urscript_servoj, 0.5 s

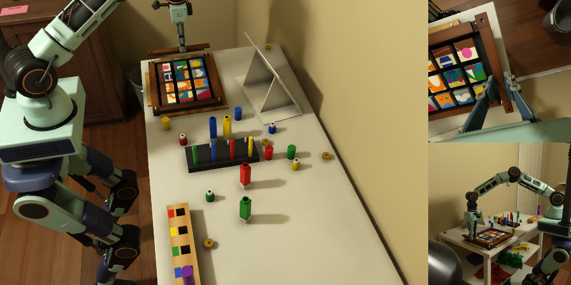R joints -25 59 39 72 -38 62 -112, 450 446 870, 0 0 -100, 0 100 0, 23. Torso joints 357. Base. Camera 385 -901 1730, 8 68 -73, 99 -17 -4
servoj([-0.4428, 1.0297, 0.6768, 1.2604, -0.6563, 1.0749, -1.9523])
rq_move(213)
set_torso([0.357])
set_base([0.000, 0.000, 0.0000])

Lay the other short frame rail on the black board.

servoj([-0.4088, 1.0055, 0.6709, 1.3479, -0.6634, 1.0195, -1.9391])
rq_move(235)
set_base([0.000, 0.000, -0.0001])
